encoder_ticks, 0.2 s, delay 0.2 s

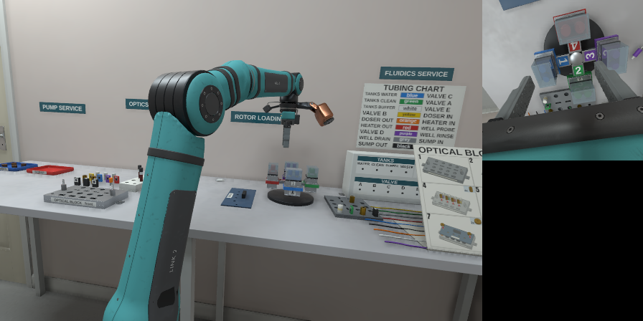R joints 40 9 74 0 97 66, 580 -436 230, -1 0 -100, 96 -28 -1, 85. Base. Camera -320 -126 312, 97 -15 -17, -14 -99 5
2502,2150,2885,2043,3157,2801,85,0,0,2048

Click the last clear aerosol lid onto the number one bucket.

2474,2176,2824,2046,3192,2829,85,0,0,2048
